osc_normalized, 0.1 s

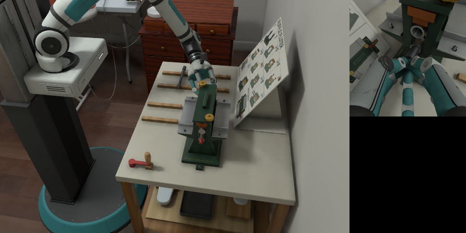R 632 26 90, 40 -79 -47, -70 8 -71, 9, tips 0 -12 147, 9 -3 146, 8 11 148, -7 10 147, -11 -4 147. Base. Camera 718 -917 835, -17 72 -67, 98 19 -5

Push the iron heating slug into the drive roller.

[-0.028, 0.100, 0.021, 0.047, 0.047, 0.028, 0.73, 0.000, -0.023, 0.001, 0.020, -0.004, -0.002, 0.014, 0.019, 0.006, -0.014, 0.014, 0.000, -0.015, -0.008, 0.001, 0.000, 0.000, 0.000]
